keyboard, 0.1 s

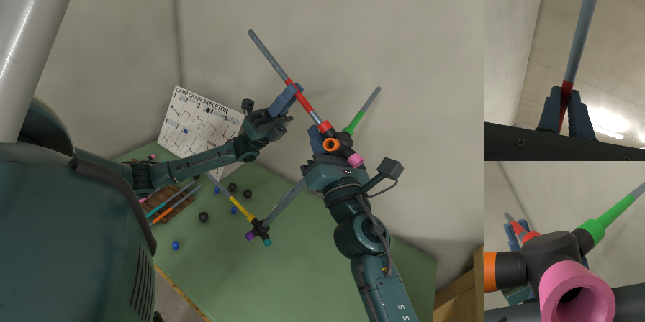R 177 228 399, -15 -31 94, 94 25 23, 18. L 114 158 434, 36 -89 -29, -74 -8 -66, 11. Base. Camera 677, 5 61 79, 100 -8 0

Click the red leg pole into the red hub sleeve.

R> x18 L> x11
